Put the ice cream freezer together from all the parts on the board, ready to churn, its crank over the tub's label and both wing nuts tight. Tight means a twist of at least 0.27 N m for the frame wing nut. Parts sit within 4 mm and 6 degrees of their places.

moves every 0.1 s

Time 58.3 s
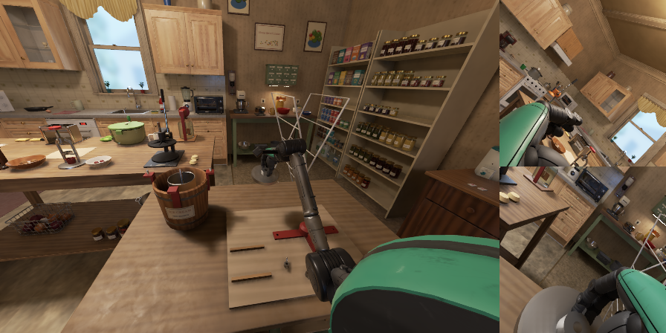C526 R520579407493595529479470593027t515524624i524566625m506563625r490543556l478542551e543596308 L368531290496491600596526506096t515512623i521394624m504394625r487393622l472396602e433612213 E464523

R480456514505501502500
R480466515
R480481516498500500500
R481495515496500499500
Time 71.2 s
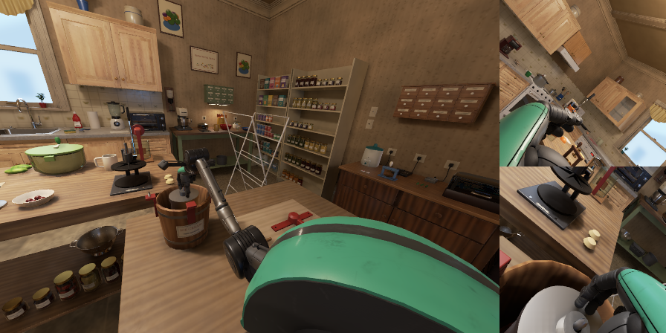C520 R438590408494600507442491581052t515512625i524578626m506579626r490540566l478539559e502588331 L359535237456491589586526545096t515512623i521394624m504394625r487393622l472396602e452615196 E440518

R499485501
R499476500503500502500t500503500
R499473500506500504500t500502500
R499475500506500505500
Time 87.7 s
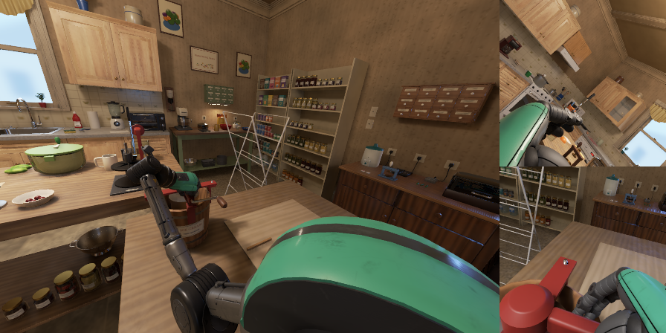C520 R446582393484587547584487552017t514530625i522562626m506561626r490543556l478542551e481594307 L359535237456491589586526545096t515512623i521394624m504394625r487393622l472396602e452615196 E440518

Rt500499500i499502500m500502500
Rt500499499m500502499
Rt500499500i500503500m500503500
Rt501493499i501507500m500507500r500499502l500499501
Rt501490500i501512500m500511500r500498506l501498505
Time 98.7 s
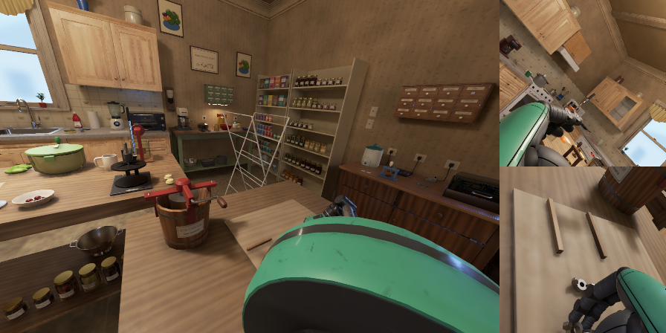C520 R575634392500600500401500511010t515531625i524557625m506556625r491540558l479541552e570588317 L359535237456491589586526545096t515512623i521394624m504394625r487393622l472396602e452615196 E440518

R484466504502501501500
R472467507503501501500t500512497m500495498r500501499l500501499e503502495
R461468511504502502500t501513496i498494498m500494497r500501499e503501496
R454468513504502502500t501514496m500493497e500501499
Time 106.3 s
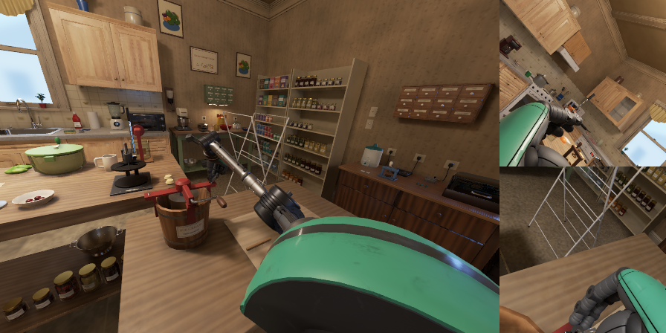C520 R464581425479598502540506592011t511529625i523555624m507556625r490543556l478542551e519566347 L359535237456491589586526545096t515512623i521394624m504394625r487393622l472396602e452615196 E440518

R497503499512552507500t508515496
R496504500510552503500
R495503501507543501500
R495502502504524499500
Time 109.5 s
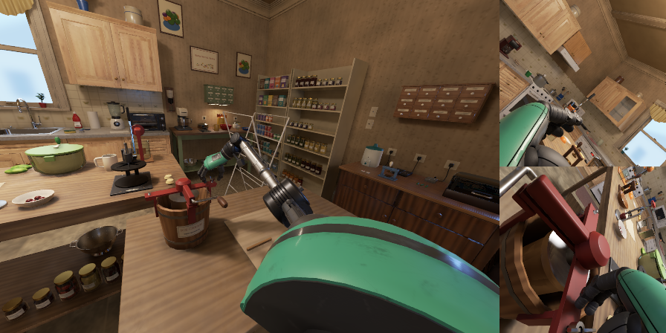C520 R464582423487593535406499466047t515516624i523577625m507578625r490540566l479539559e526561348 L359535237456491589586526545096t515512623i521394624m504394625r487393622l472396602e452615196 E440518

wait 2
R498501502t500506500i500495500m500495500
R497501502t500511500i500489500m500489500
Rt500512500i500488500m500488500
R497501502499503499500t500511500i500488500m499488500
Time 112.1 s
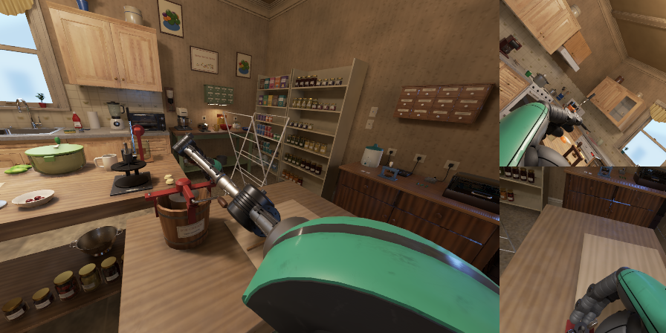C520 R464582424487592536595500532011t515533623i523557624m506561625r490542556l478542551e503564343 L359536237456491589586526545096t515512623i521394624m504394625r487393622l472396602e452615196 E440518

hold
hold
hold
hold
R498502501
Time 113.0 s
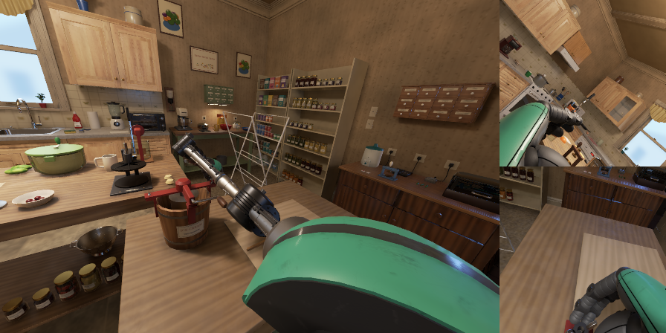C520 R464582424487593536594500533012t516532624i523557624m506561625r490543556l478542551e503564343 L359536237456491589586526545096t515512623i521394624m504394625r487393622l472396602e452615196 E440518

R500497500499486499500t500499500i500501500m500501500
R500493501498475499500t499498500i500502500m500502500
R499489503495461496500t500498500i500502500m500502500e545500509
R498489504493451492500t500497500i500503500m500502500e545493509
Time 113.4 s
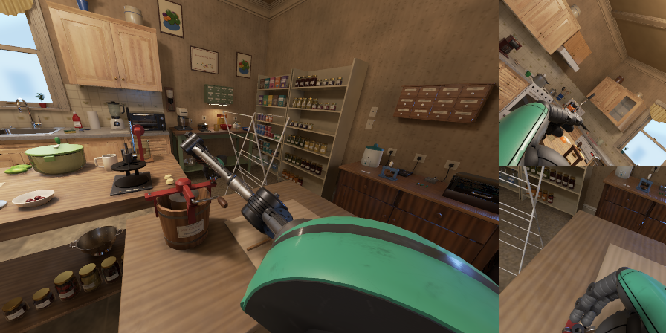C520 R464579424479594527578500563016t516530624i523558624m506563625r490543556l478542551e514567345 L359536237456491589586526545096t515512623i521394624m504394625r487393622l472396602e452615196 E440518

R497493505491447487500t500491500i500511500m500508500r500500503l501498502e536488507
R495498504492446483500t499486500i500517501m500513500r500499503l500499503
R493501504495445482500t499489500r500498507l501498506
R493502503499445484500i500508501r500499504l500499504
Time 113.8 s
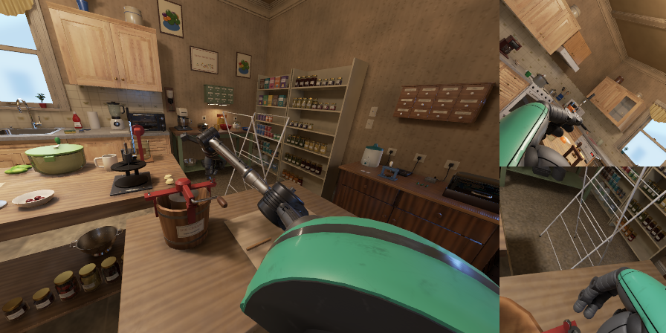C520 R463577424490599502512499599041t515518624i523574625m506575625r490541560l478540555e523563347 L359535237456491589586526545096t515512623i521394624m504394625r487393622l472396602e452615196 E440518

R496502502501444489500i500503500m500502500
R498501500502444493500m500501500r500500502l500500502
R499501500505444493500
R498501499509444492500r500500502
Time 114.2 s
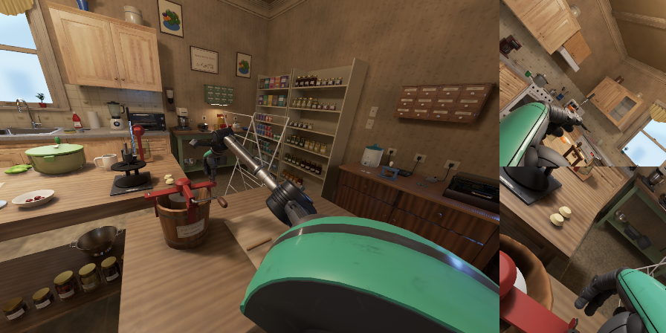C520 R462577423504600503438500578046t515516624i523577625m506577625r490541564l478539558e528561348 L359535237456491589586526545096t515512623i521394624m504394625r487393622l472396602e452615196 E440518

R498502499513445491500r500500502l501500501
R499503498516446492500
R501507499517446496500l501500501
R503511500515448499500
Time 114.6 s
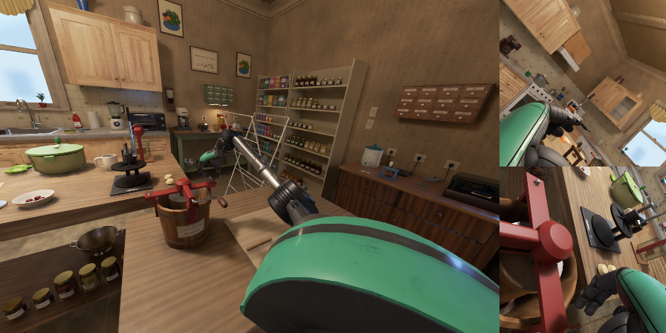C520 R462578423503596528401500511046t515516624i523577625m506577625r490541565l479539559e530561348 L359536237456491589586526545096t515512623i521394624m504394625r487393622l472396602e452615196 E440518

R503514502510458501500r500499501
R501515502506470501500
R499511502502484500500
R498505501500494500500
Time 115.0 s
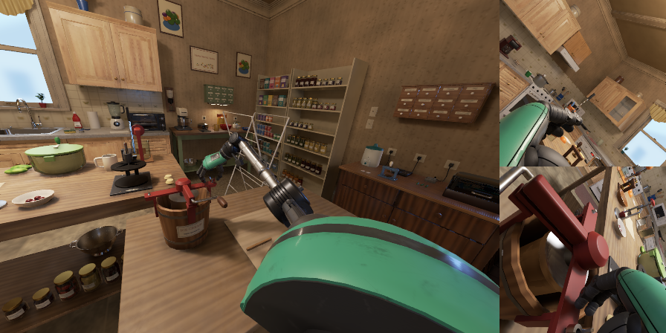C520 R463582423487592536406500466046t515516624i523577625m506577625r490540566l479539560e526560348 L359535237456491589586526545096t515512623i521394624m504394625r487393622l472396602e452615196 E440518

hold
R499502502
hold
R499502502
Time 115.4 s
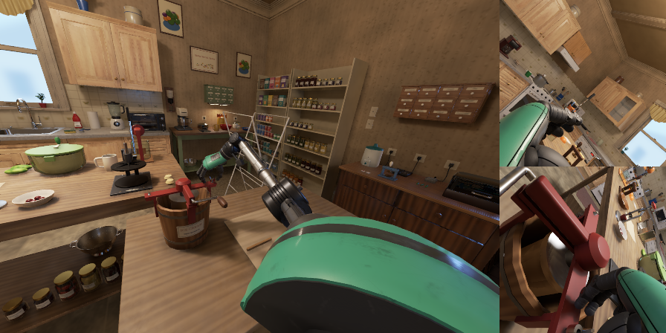C520 R463582423486593535406499465046t515516624i523577625m506577625r490540566l479539560e525560348 L359535237456491589586526545096t515512623i521394624m504394625r487393622l472396602e452615196 E440518

hold
Rt500503500i500498500m500497500
R499501503t500508500i500492500m500491500
R500501504t500512500i500489500m500488500
Rt500511500i500488500m500488500
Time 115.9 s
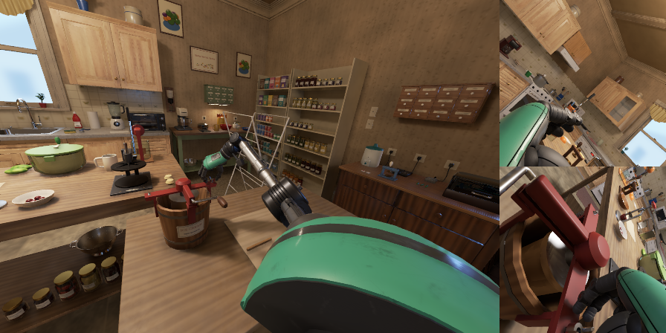C520 R463582423486593535406500465027t515525624i523568625m506567626r490540566l479539560e525560348 L359535237456491589586526545096t515512623i521394624m504394625r487393622l472396602e452615196 E440518

R499501503499504499500t500510500i500489500
R497501502496523499500t500508500i500495500m500494500
R495501502491543499500t500499500i501500500m500498499
R495500503486552500500t501502499i500500499m499496498r500500499l500500499e522500498
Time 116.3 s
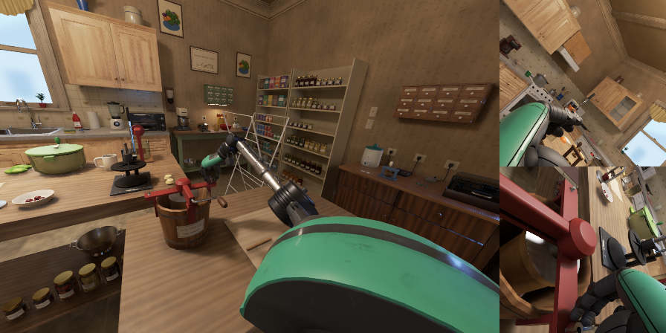C520 R463582423501596530400500504019t514528625i524562625m507563626r490540566l479539560e529562348 L359535237456491589586526545096t515512623i521394624m504394625r487393622l472396602e452615196 E440518

R495500505483554503500t502507498i499498499m499494498r500500497l500500497
R497500506482555507500t502508498i499497499m500495498
R498501505484555510500t501509498i500497500m500494498r500500497l501500497
R499502505490556509500r500500497
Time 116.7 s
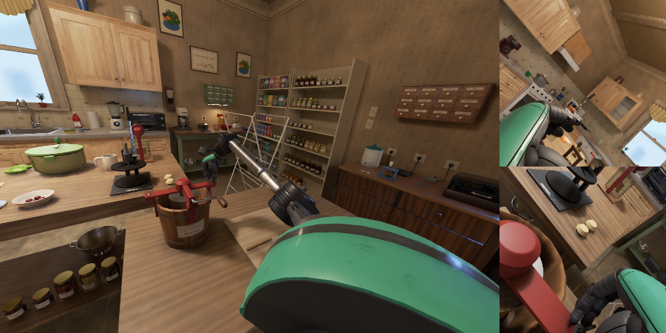C520 R463582424504600503432500573015t515530624i523558625m507561625r490540563l479539556e530562348 L359535237456491589586526545096t515512623i521394624m504394625r487393622l472396602e452615196 E440518

R499502504494557507500i500498500l501501498
R500502503496557508500r500500497l500500498
R501501502498557510500t501508498m500495499l500500498
R502502501500556514500t501508498i500499500r500501497l500500498
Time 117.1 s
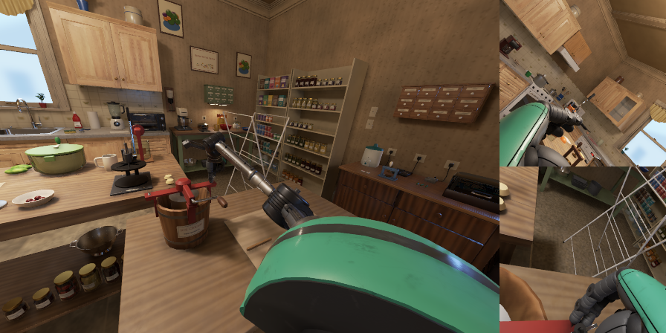C520 R463582424491600500506500600013t515531624i523557624m507561625r490540560l479540554e526564347 L359535237456491589586526545096t515512623i521394624m504394625r487393622l472396602e452615196 E440518

R503502500503555517500l500501498 L499502501
R504502499506555517500t502508498m499495498r500501498l500501498e492505498
R503503497508555514500r500501498e482503498
R501503497507556509500i500499499l500501499
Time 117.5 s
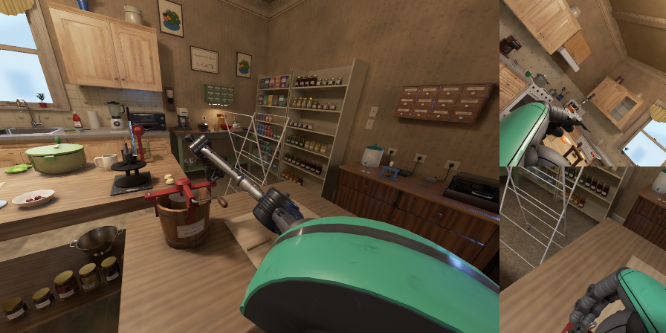C520 R464582424477594525574501567012t516532624i523557625m506560625r490541557l478541551e520567346 L359535237456491589586526545096t515512623i521394624m504394625r487393622l472396602e452615196 E440518

R499503498505553505500
R498502498503535501500t499508498m500496499r500502499
hold
hold
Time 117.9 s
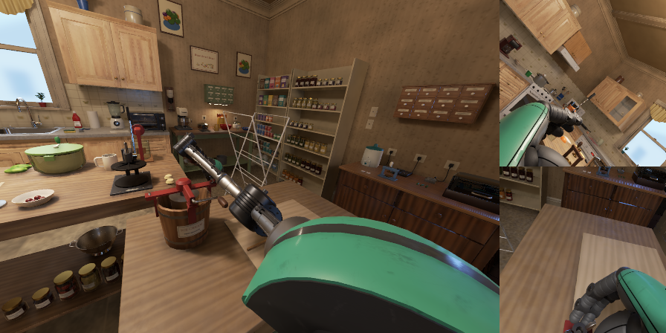C520 R465582424488592536595500531012t516532624i524557624m507560625r490543556l478542551e505564343 L359536237456491589586525545096t515512623i521394624m504394625r487393622l472396602e453615196 E440518

R500502501499500500500
hold
hold
R500501499499498500500t499506498m500497499
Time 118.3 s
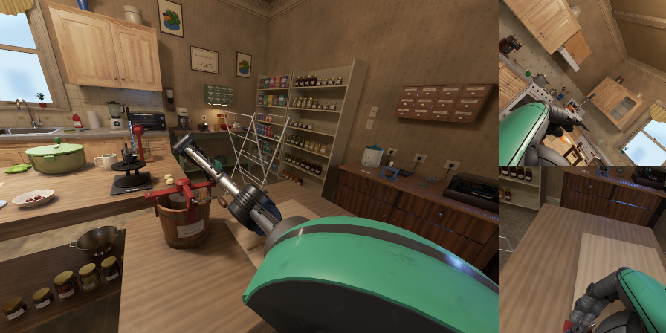C520 R464582424488593536595500531012t516531624i524557624m507560625r490543556l478542551e504564343 L359536237456491589586526545096t515512623i521394624m504394625r487393622l472396602e452615196 E440518

R500500499499494500500t499502500m500499500
R500497500499485500500t500499500i500501500m500501500
R500492501499474499500t500499500
R500489503496460496500t500498500i500502500m500502500
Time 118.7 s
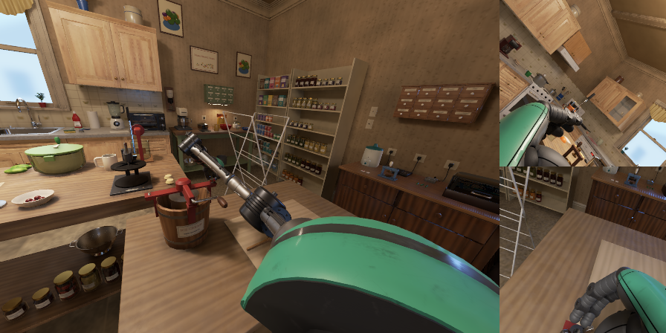C520 R464579423480593530584500555014t516530624i524558624m507561626r490543556l478542551e511566345 L359536237456491589586526545096t515512623i521394624m504394625r487393622l472396602e452615196 E440518

R498489504492450492500t500497500i500504501m500504500r500500501l500500501e545492509
R495493505490446487500t499492500i500511501m500510500r500498504l501498503e536486507
R494498505492445483500t499487500i500516501m500514500r500499503l501498505
R493501504495444482500i500514501m500512500r500498506l500499504
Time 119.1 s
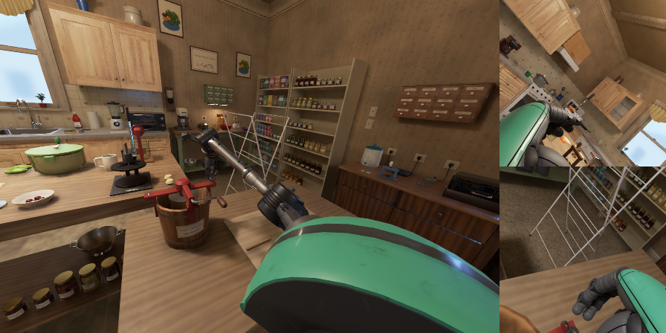C520 R463577424487599504523499597038t515520625i524571625m507573626r490541559l479540555e522563347 L359535237456491589586526545096t515512623i521394624m504394625r487393622l472396602e452615196 E440518

R494502502498444484500l500500502
R495501501501444489500r500500504l500500502
R497501500503443493500i500501500r500500502
R498501500505443493500r500500502l500500502
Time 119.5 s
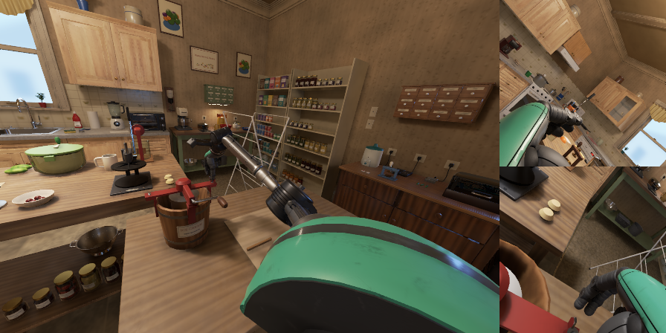C520 R463577423503600501446500584046t515516625i524577626m507577626r490541564l478540557e528561348 L359535237456491589586526545096t515512623i521394624m504394625r487393622l472396602e452615196 E440518

R498501499508443492500r500500502l500500502
R498501498513444492500
R499502498517446493500
R501506499518446496500l501499501
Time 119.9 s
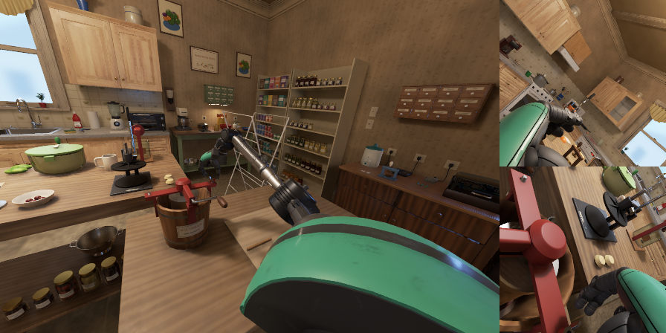C520 R463577423506597525402500521047t515516625i524577626m507577626r490541566l478540559e530560348 L359536237456491589586526545096t515512623i521394624m504394625r487393622l472396602e452615196 E440518

R502510500516447499500
R502513501510457501500
R500514502505470501500
R499511502502484500500
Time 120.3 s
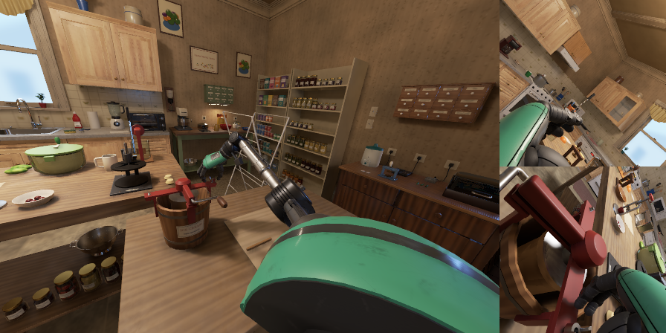C520 R463582423488593536406500467047t515516625i524577626m507577626r490541566l479539560e527560348 L359535237456491589586526545096t515512623i521394624m504394625r487393622l472396602e452615196 E440518

hold
R499502502500499500500i500501500
hold
hold
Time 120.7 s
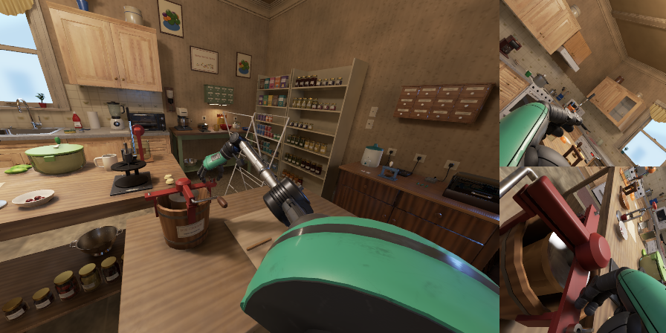C520 R463582423487592536406500465047t515516625i523577626m507577626r490541566l479539560e526560348 L359535237456491589586526545096t515512623i521394624m504394625r487393622l472396602e452615196 E440518

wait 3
R499502503i501501500
Ri501501499
hold
R499502502
hold
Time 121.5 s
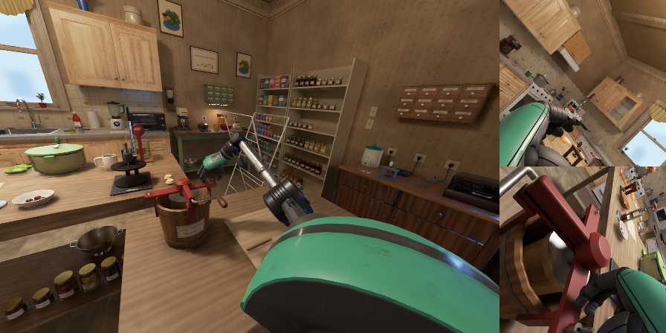C520 R463582423487592536406500465047t515516625i524578625m507577626r490541566l479539560e526560348 L359536237456491589586526545096t515512623i521394624m504394625r487393622l472396602e452615196 E440518

R499501502t500506500i500495501m499494500
Rt500512500i500489501m499488500
R499501503t500512500i500489501m500487500
Rt500511500i500487500m500487500
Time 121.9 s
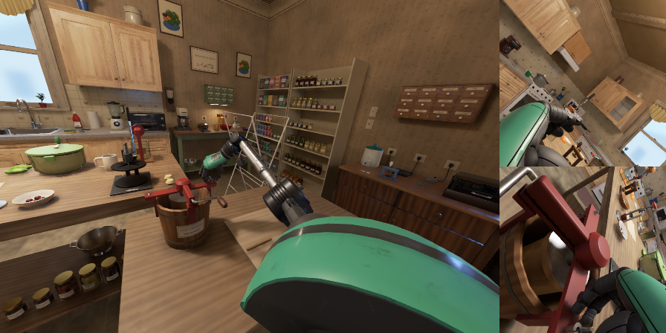C520 R464582423487592536406500465024t515527625i524568626m506565626r490541566l479539560e526560348 L359535237456491589586526545096t515512623i521394624m504394625r487393622l472396602e452615196 E440518

R498502503497512499500t500509500i499493500m500494500
R496502502493534499500t500504499i499493499m500498499
R495501503489550500500i500499499m500496498l500500499e528501499
R494501504484554502500t501505497i500497498m500494497r500500497l500500498
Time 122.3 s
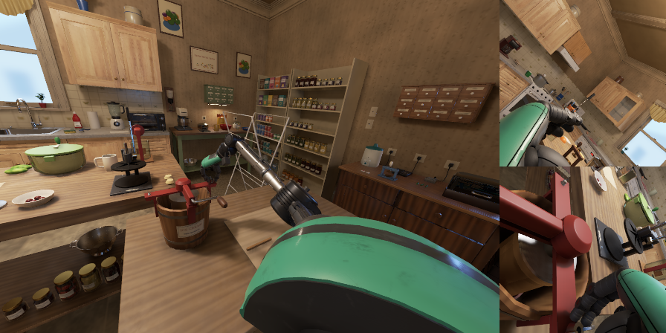C520 R463582423504596527401500514017t514530624i524560625m507562626r490541566l479539559e531562348 L359535237456491589586526545096t515512623i521394624m504394625r487393622l472396602e452615196 E440518

R495500505482554506500t502507498l501500497
R497500505483555509500t502508498i499497499m499494498r500500497
R498500504487555510500m499496499r499500497l501501497
R499501504492556508500
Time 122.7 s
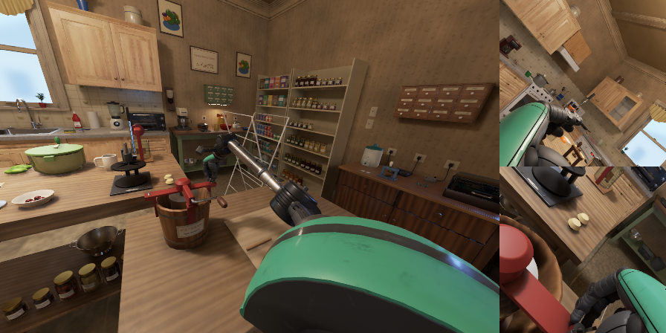C520 R463582424503600502439500580013t515530624i523558624m506560625r490541562l479539556e531562347 L359535237456491589586526545096t515512623i521394624m504394625r487393622l472396602e452615196 E440518

R499501503496557508500t502508498r500500497l500500498
R499501503497557509500r500501497l500500498
R501501502499557512500l500500498
R503502501501556516500m500496499r500501497l500501498
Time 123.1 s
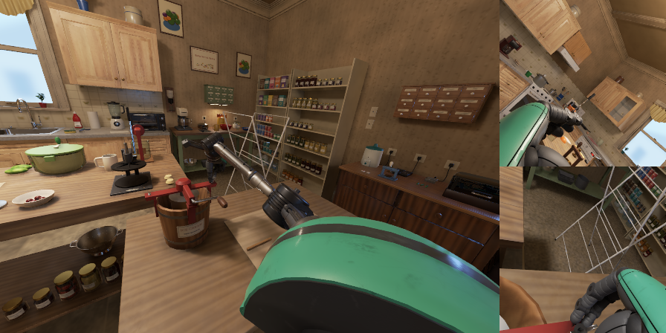C520 R463582424488599503516499599012t515532624i523557624m506560625r490541558l479540553e526564347 L359536237456491589586526545096t515512623i521394624m504394625r487393622l472396602e452615196 E440518

R503502499504555517500l500501498e493505498
R503503498507555516500r500501498
R501503497508556512500l500501499
R500503498507557507500r499501499
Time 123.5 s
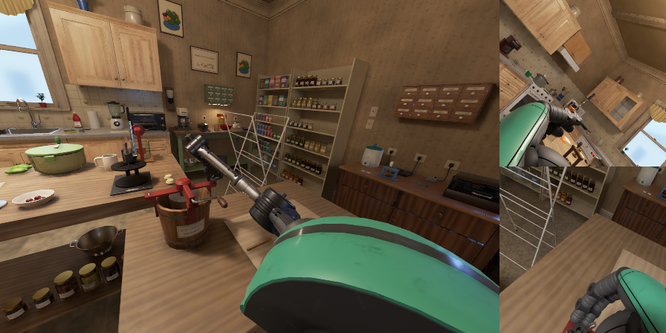C520 R464582424479594528581500559012t517532624i523557624m506560625r490542556l478541551e517567346 L359535237456491589586526545096t515512623i521394624m504394625r487393622l472396602e452615196 E440518

R499502498504545503500
R498502499501524500500
R499502500t498506498
hold
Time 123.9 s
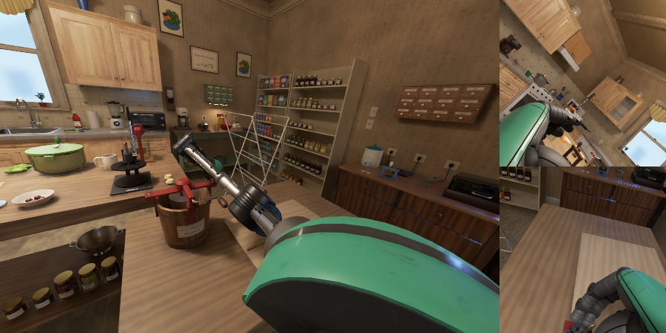C520 R465582424488593536595500531012t517532624i523557624m506560625r490542556l478541551e504564343 L359536237456491589586526545096t515512623i521394624m504394625r487393622l472396602e452615196 E440518

hold
R500502499500498500500t499503499m500498499
R500501499500494500500t500501500m500501500
R501498500499485500500t500499500i500501500m500501500
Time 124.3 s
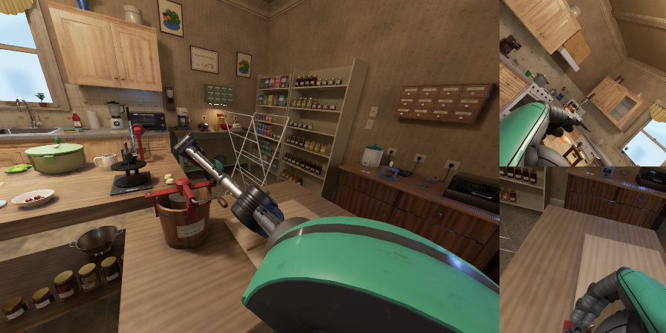C520 R465582423486592536593500536014t517530624i523558624m506561626r490542556l478541551e506565344 L359536237456491589586526545096t515512623i521394624m504394625r487393622l472396602e452615196 E440518

R501493501497474499500t499499500i500502500m500502500e539502508
R500489503495460496500t499498500i500503500m500502500e546497510
R498489504492450492500t499495500i500507501m500508500r500499502l500499502e544493508
R495494505491445487500t499489500i501513501m500512499r501497503l501497503e534489507
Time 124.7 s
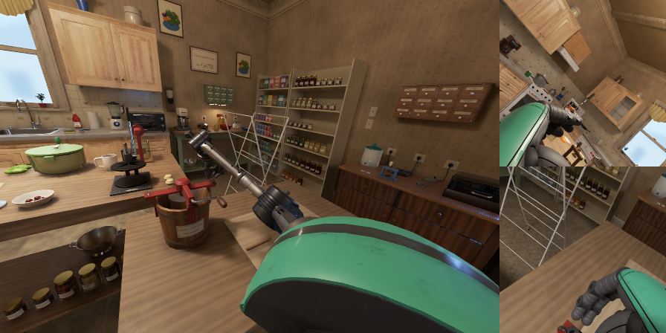C520 R464577424478596516559499581023t516527624i523563624m506566626r490542557l478541552e519565347 L359535237456491589586526545096t515512623i521394624m504394625r487393622l472396602e452615196 E440518

R493498505492445483500t499488500i501515501m500513499r500498506l501498505e525486505
R493501503495445482500m500509500r500499504
R494501502498444484500r500500503
R496501501501443489500i500502500r500500502l500500502
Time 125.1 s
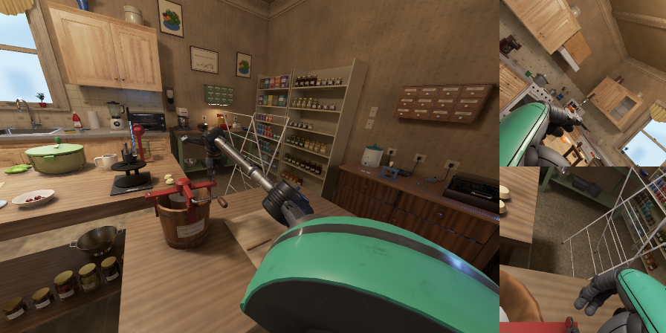C520 R463577424497600499484500599045t515517624i524576625m506577625r490540562l479539556e526562348 L359536237456491589586526545096t515512623i521394624m504394625r487393622l472396602e452615196 E440518

R497501500502442493500r500500502
R498500500505443493500r500500502l500500502
R498500500509443492500r500500502
R498501498514444491500r500500502l501500502
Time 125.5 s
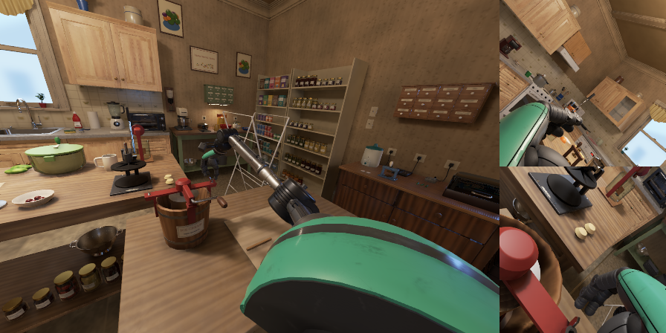C520 R463577423507599510418500557046t515516624i524577625m506578625r490540565l478539559e529560348 L359535237456491589586526545096t515512623i521394624m504394625r487393622l472396602e452615196 E440518

R499502498517445493500
R501505498517446496500
R502509500515447499500
R502513501511457501500
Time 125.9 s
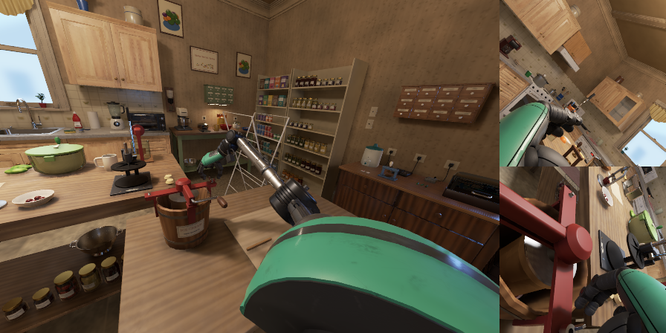C520 R463579423495594534401500485046t515516624i524577625m506578625r490540566l479539560e530560348 L359535237456491589586526545096t515512623i521394624m504394625r487393622l472396602e452615196 E440518

R500515502506470502500
R499512502502484500500
R499505502500494500500
hold
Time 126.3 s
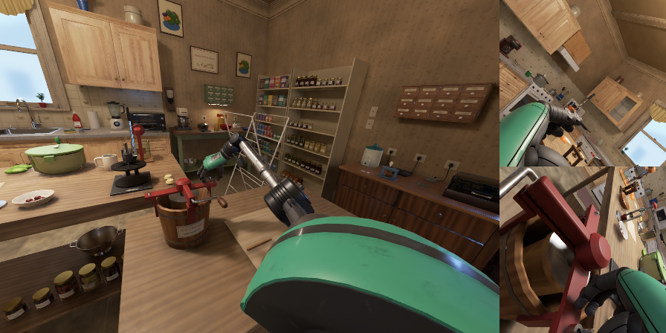C520 R463582423486592536406500465046t515516624i523577625m506578625r490540566l479539560e527560348 L359536237456491589586526545096t515512623i521394624m504394625r487393622l472396602e452615196 E440518

Ri500501501
hold
hold
R498502504t500505501i500495500m500494500
R498501505t500511501i500489500m500489500
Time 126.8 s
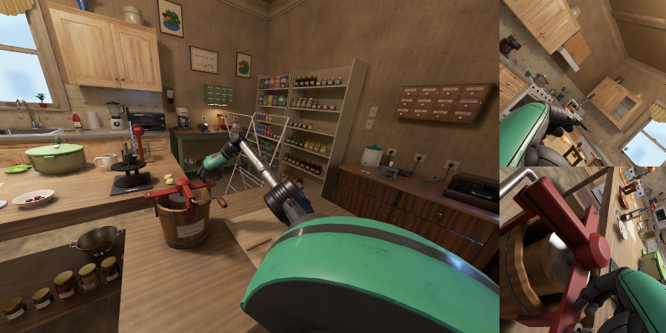C520 R463582423487593535406500465041t515519624i523575626m506574625r490540566l479539560e526560348 L359535237456491589586526545096t515512623i521394624m504394625r487393622l472396602e452615196 E440518

Rt500512500i500487500m500488500
R498502503499504499500t500512500i500487500m500488500
R497502503496522499500t500510500i500493500m500495500
R496502503491543499500t500499500i500495500m500495500
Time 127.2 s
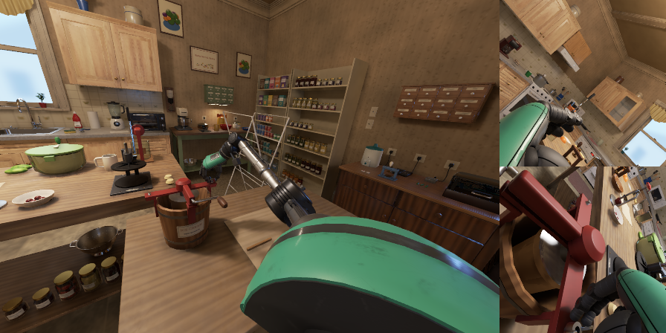C520 R464582424495594534401500485017t515530625i523561626m506564626r490540566l479539560e528561348 L359536237456491589586526545096t515512623i521394624m504394625r487393622l472396602e452615196 E440518

R495502503486553500500t500502498i500499499m500497498l500500499
R495501505483554503500t501506497i500497498m500495497r500500497l500500498e511495500
R496501506483554507500t501508498l501500497
R498501506485555510500t501509498i500497499m499496499r500500497
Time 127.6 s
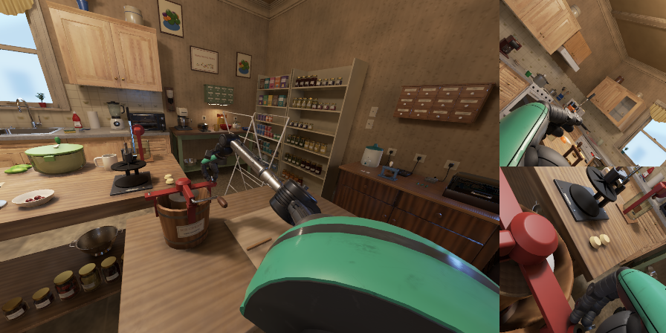C520 R463582424506599509419500558016t515529624i523557624m507562624r490540563l479539557e531561348 L359535237456491589586526545096t515512623i521394624m504394625r487393622l472396602e452615196 E440518

R499501505489556510500t501508499i500499500r500500497l501501497
R500501504494557508500t502508498r500500497
R500502503496557508500r500500497l500500498
R500502502498557510500t501508498i500498500m500496499r500500497l500500498
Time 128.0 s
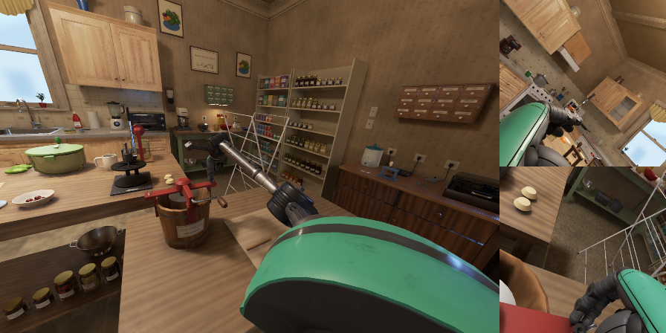C520 R463582424495600499486500599014t515531624i523557624m506561625r490540560l479539555e529562348 L359535237456491589586526545096t515512623i521394624m504394625r487393622l472396602e452615196 E440518

R502502502500556514500l500500498
R503502501503555517500m500496499r500501498l500501498
R503502499506555517500l500501498
R502503498508555514500t502508498r500501499e482504497
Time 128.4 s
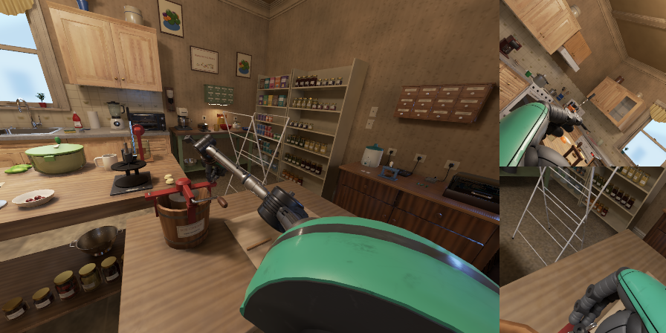C520 R464582424477596517560500580012t515531624i524556624m506560625r490541558l479540552e523566346 L359535237456491589586526545096t515512623i521394624m504394625r487393622l472396602e452615196 E440518

R501503498507556509500i499499500m500496499r499501499l500501499
R500502498505553504500t501508498
R498502498502535501500t500506499m500499500r500502499
R499502500501514500500r500501500l500500501
